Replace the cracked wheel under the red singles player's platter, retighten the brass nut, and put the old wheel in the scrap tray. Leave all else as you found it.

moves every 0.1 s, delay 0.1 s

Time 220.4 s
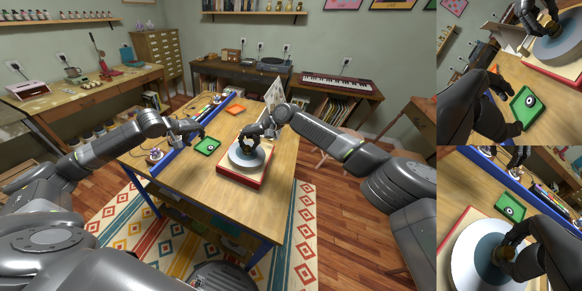C543 R532612366500600500413500549020t514530624i524565625m507566625r490541557l479540551e590566290 L474605370506595531424525440044t515483624i524423625m506424625r490460566l479461560e389584304

R501499504500480501500
hold
R502500504500499500500
hold
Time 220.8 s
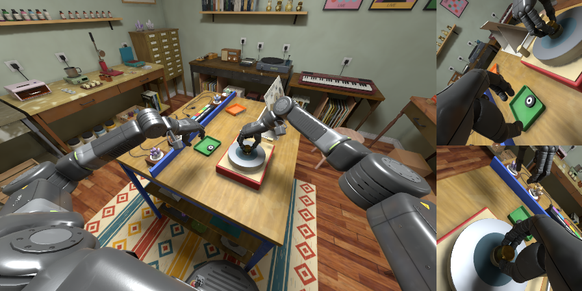C543 R532612366500600501403500525020t514530624i524565625m507566625r490542556l478541551e581567293 L474605370506595531424525440044t515483624i523423625m506424625r490460566l479461560e389584304

hold
R501501504500501500500t502509497i499494498m500495498
R501502504500504500500t501503499i500498499m500498499e516495494
R501502503500518500500t500499500i500501500m500501500
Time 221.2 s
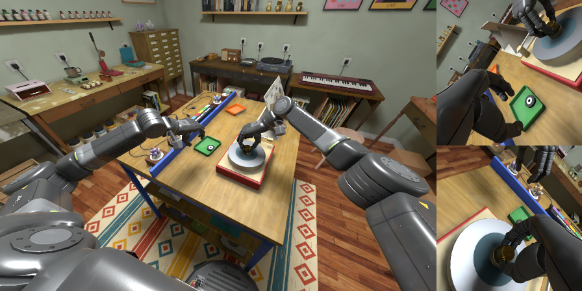C543 R532612366500600501403500526021t514529624i524565625m507566625r490542556l478541551e581567294 L474605370506595531424525440044t515483624i524423625m506424625r490460566l479461560e389584304

R501502502499533500500i500502500m500502500
R501502501500542501500t500499500i500502500m500502500
R501502501500542501500t500498500i500503500m500503500
R500502501500542501500t500497500i500503500m500503500
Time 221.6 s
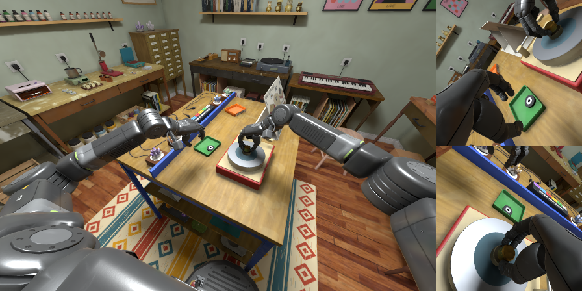C543 R532613366500600500424500565025t514528624i525567625m507568625r490542556l478541551e590566290 L474605370506595531424525440044t515483624i524423625m506424625r490460566l479461560e389584305

R500502502499542501500i499503500e511489495
R500501502500544500500i500501500e502507498
R500501503500547500500t501499500m500499500r500499502l500499501e492514503
R500500503500553500500t501499500r500499504l500499503
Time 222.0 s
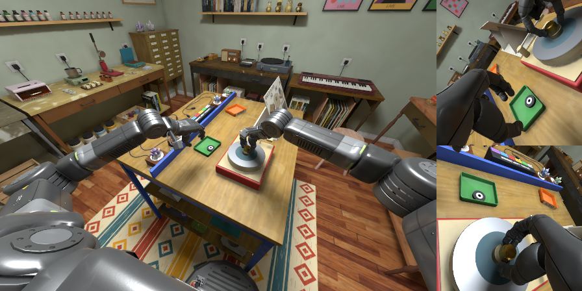C543 R531613366500600500472500596030t514525624i524570625m507571625r490542556l478541551e594564288 L474605370506595531424525440044t515483624i523423625m506424625r490460566l479461560e389584305

R501501503500558500500i499500500l501498506
R500501503500561500500r500499506e459493518
R500501503500561500500l501500504e452489518
R500501503499562500500r500499504l500500503
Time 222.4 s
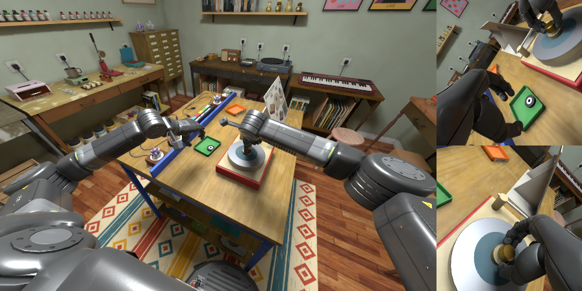C543 R531613366499600500548500588030t514524624i524570625m507570625r490541562l479539557e583567293 L474605370506595531424525440044t515483624i524423625m506424625r490460566l479461560e389584305

R501502502499560499500t501501500i500499500m500499500r500500503l500500503e440489513
R500502501499543499500t501504500i500496500m500496500
R500500502499520499500i500496500
Rt500504500i500496500m500496500
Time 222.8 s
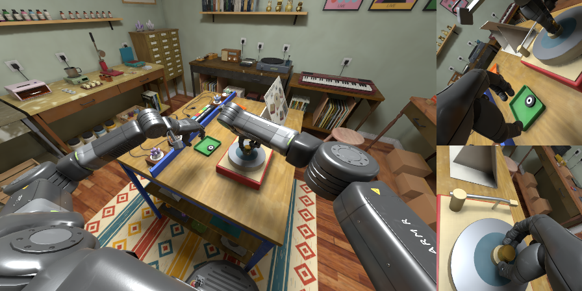C543 R531613366500600501592499538026t515527624i524568625m507568625r490540566l478539560e561563298 L474605370506595531424525440044t515483624i523423625m506424625r490460566l479461560e390584304

R501502501499498500500t500503500i500501500m500501500
R501502501500480500500t500503499i500498499m499498499l500500499e528492498
R501502502500458500500t500508498i499495499m499496499r500500497l501500497
R502502501499444501500t501512497i499492498m500493498
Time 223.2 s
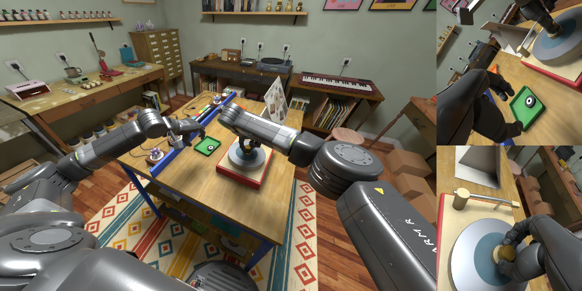C543 R531613366500600501585499553023t516529624i524567625m506567625r490540566l478539559e563563298 L474605370507595531424525440044t515483624i523423625m506424625r490460566l479461560e390584305

R502502500499441501500m500494498r500500497l501501497
R502502501500439501500t500513496i499493498m500494498r500500497l501500497e555495482
R501502501500439501500l501500498
R501501501500443500500m500494498r500500497l500500498e537495483
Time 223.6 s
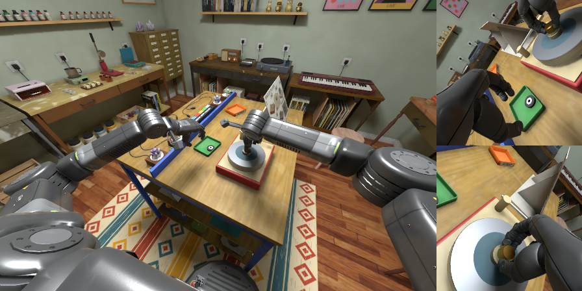C543 R531613366500600500520500598020t516530624i524566625m506566625r490540562l479539555e584562293 L474605370506595531424525440044t515483624i524423625m506424625r490460566l479461560e389584305

R501501502500450501500t499511497l500500498e526495487
R501501502500455501500m500493498r500501497l500500498
R502501502500457501500
R502501503500458501500r500501498l500501498
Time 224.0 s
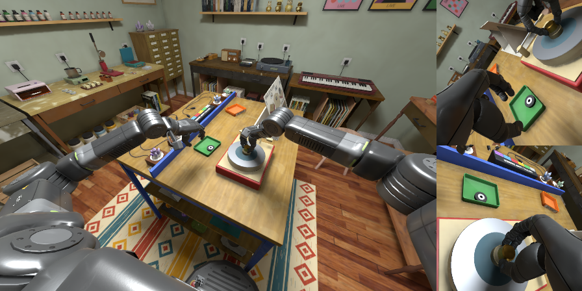C543 R531613366500600500454500589021t515530624i524566625m506566625r490541558l479539553e594562288 L473605370506595531424525440044t515483624i524423625m506424625r490460566l479461560e389584304

R501500503500458500500
R501500504500456500500
R502499505500454500500r500501499l500501499
R502499505500464500500
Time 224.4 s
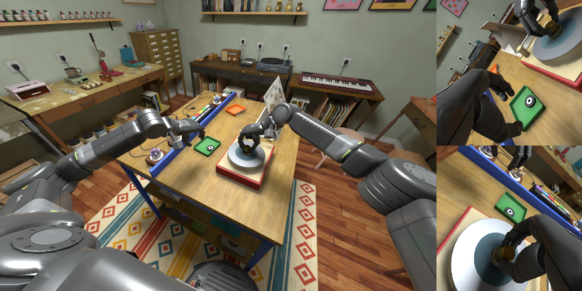C543 R531613366500600500413500548021t515530624i524565625m506566625r490541557l478540551e589567290 L473605370506595531424525440044t515483624i523423625m506424625r490460566l479461560e389584304

R501499505501481500500
Rt501513497i499494499r499501499l500501500
hold
R502500504500500500500
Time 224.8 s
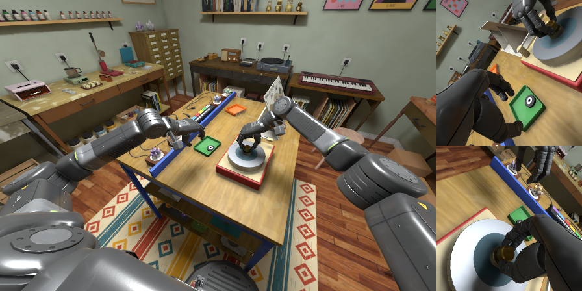C543 R532612366500600500403500526021t515529624i523565625m506565625r490543556l478542551e580568294 L474605370506595531424525440044t515483624i524423625m506424625r490460566l479461560e389584304

hold
hold
R501501504t500509497i499496498m500496498
R502502504500504500500t500503500i500499500m500499500
R502503503500518500500t500499500i500501500m500501500e531497489
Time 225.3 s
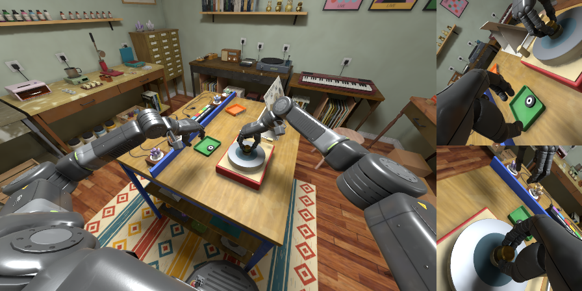C543 R532612366500600500403500526021t515529624i523565625m506565625r490543556l478542551e580568294 L474605370506595531424525440044t515483624i524423625m506424625r490460566l479461560e389584304

R502502502500533500500t500499500i500502500m500502500
R502502501500542500500t500499500i500502500m500502500
R501502502500543501500t500498500i500503500m500502500
R500503502500542501500t500497500i500504500m500503500
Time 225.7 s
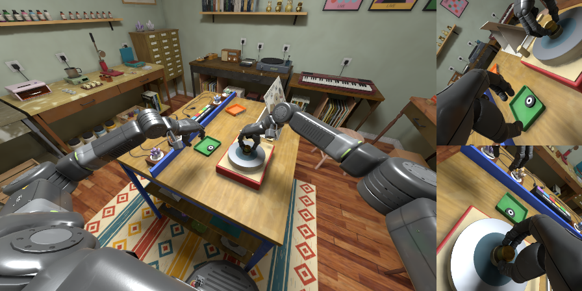C543 R532612366501600500420501559025t515527625i524567625m506568626r490543556l478542551e591567290 L474605370506595531424525440044t515483624i523423625m506424625r490460566l479461560e389584305

R500502502500542501500
R500501502500543501500t500498500i500501500m500501500r500499502l500499501
R501501502500545501500i500499500r500498506l501498505
R500501502499550500500r500500505l501499503
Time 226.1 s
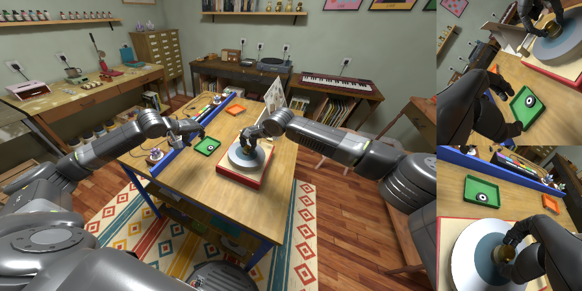C543 R531613366500600500465500594031t515525625i524571625m506571626r490542556l478542551e594561288 L474605370506595531424525440044t515483624i524423625m506424625r490460566l479461560e389584305

R500501503499556500500r500499503l501499505
R500501503500560500500r500500502l501499504
R501501503500561500500r500500502e454496516
R500502503500561500500r500500502l500499502
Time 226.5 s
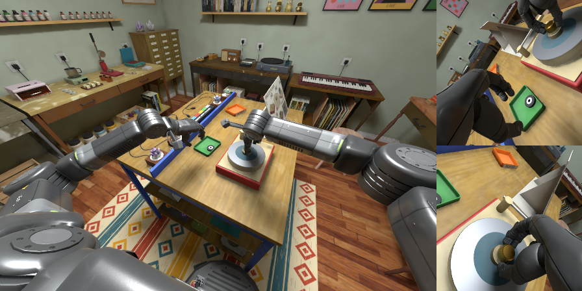C543 R531613366499600500537500593031t515524625i524570625m506570626r490541562l479540557e583560294 L474605370506595531424525440044t515483624i523423625m506424625r490460566l479461560e389584305

R500502503499561500500t500502500i500499500m500498500r500499503l500500502
R499502502499544499500t500506500i500495500m500494500
R500502501499521499500
R501502501t500505500i500495500m500495500r500500501
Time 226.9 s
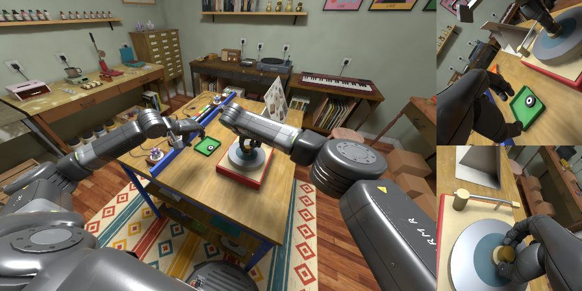C543 R531613367500600501591500541027t515526625i524568625m506568626r490540565l478539560e561561299 L474605370506595531424525440044t515483624i524423625m506424625r490460566l479461560e390584304

R502503501499499501500t501504499i500499500m500497499
R501502501499482501500t501509497i499497499m500495498r500500498l501500498e526492498
R501502501499460500500t501515495i499494498m500493497r500500497
R501502501500445500500r500500497l501500497
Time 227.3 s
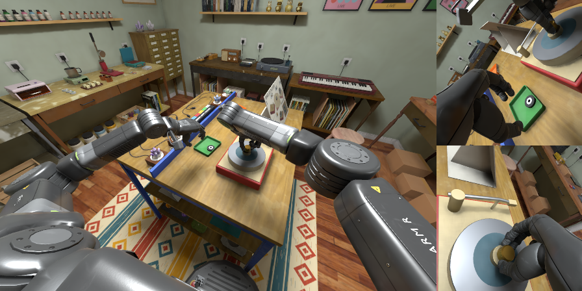C543 R531613366500600500590500544022t516529625i524566626m506566626r490540565l479539559e562561298 L474605370507595531424525440044t515483624i524423625m506424625r490460566l479461560e390584305

R502502501500440501500t500514496i499493498m500492497r500500497e561492485
R502502501499440501500r500500497l501500497
R501502501499440500500r500500497
R501502501500445500500e537496483
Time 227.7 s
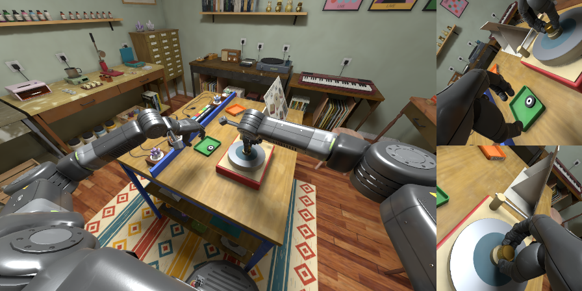C543 R531613366500600500532500595020t516530624i524565625m507565625r490540561l479539556e584559293 L474605370506595531424525440044t515483624i524423625m506424625r490460566l479461560e389584305

R501502501500450501500t499514496r500501497l500500498
R502501502500454501500e519497490
R502501502500457501500
R502501503500458501500r500501498l500501498
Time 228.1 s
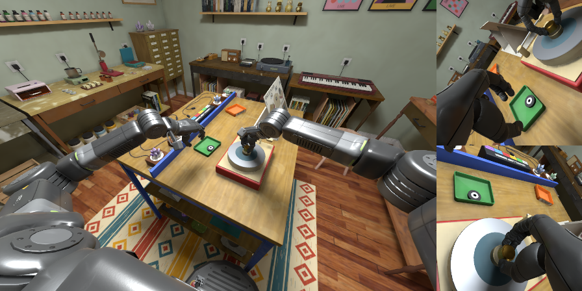C543 R531613366501600500463500593020t515530624i524566625m507566626r490541558l479540553e594560288 L474605370506595531424525440044t515483624i524423625m506424625r490460566l479461560e389584304

R502500503499458501500
R501500504499456500500
R502500505500455500500m499491497r499502499l500501499
R501499505500462500500
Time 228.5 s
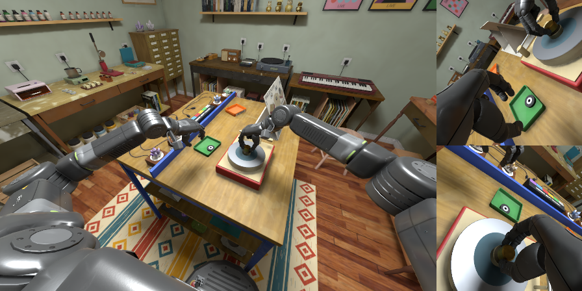C543 R532613366500600500418500557020t515530624i524565625m507566626r490541556l479540552e590566290 L474605370506595531424525440044t515483624i524423625m506424625r490460566l479461560e389584304

R501499505500479501500
hold
hold
hold
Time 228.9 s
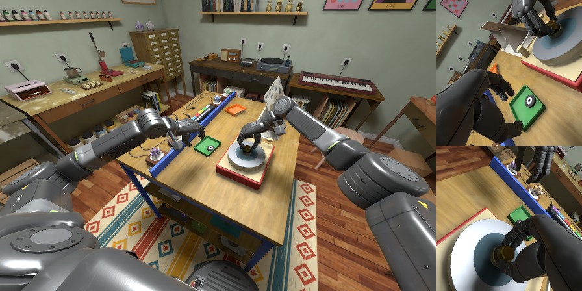C543 R532612366500600500403500526020t515530624i524565625m506565626r490543556l478541551e580567294 L474605370506595531424525440044t515483624i523423625m506424625r490460566l479461560e389584304

R501501504t500508498i500496499m500496498
R501502504500504500500t500501500i500499500m500499500
R502502503500518500500t500499500i500501500m500501500e532495488
R502502502500533500500t500499500i500502500m500502500
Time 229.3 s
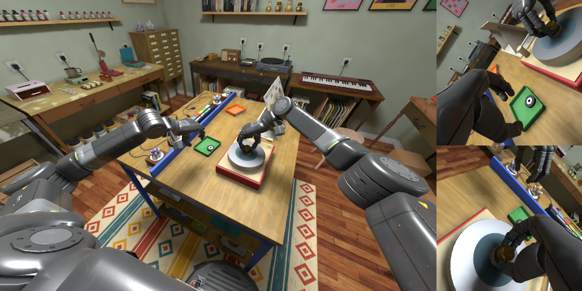C543 R531612366500600500404500528022t515528625i524565625m506565626r490543556l478541551e581567294 L474605370506595531424525440044t515483624i523423625m506424625r490460566l479461560e389584304

R502502501500541500500t500499500i500503500m500503500
R501502501500542501500t500498500i500503500m500503500
R501502502500541501500t500497500i499504500m500503500
R500503502500542501500i499502500e512492494
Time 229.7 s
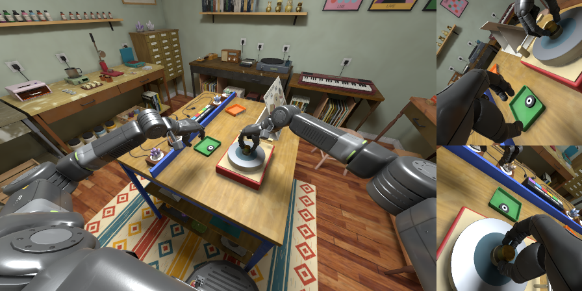C543 R532613366500600500429500570027t515527625i524568625m506569626r490543556l478541551e593564289 L474605370506595531424525440044t515483624i523423625m506424625r490460566l479461560e389584305

R499502502500545500500i499500500r500499502l501498502e502509498
R500501502500548500500t500499500i500499500m500500499r500498506l501498505e492514503
R501500503500553500500r500499504l500499504
R501500503500557500500m500499500r501497504l500500503
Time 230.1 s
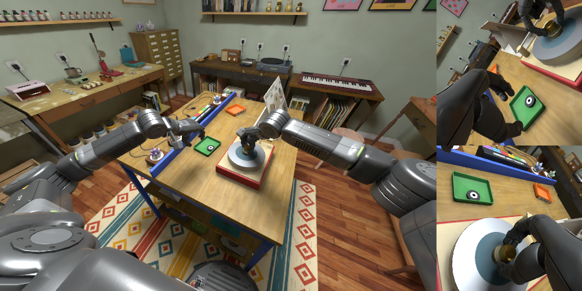C543 R531613366500600500481500598031t515524625i523570625m506571626r490542558l479540553e593566289 L474605370506595531424525440044t515483624i524423625m506424625r490460566l479461560e389584305

R500502503499561500500r500498504e459494518
R500502503499561500500l501500502e451489519
R501501503499562499500r500500502
R501501502499560499500t500502500i500499500m500498500r500501502l501500503e440488513
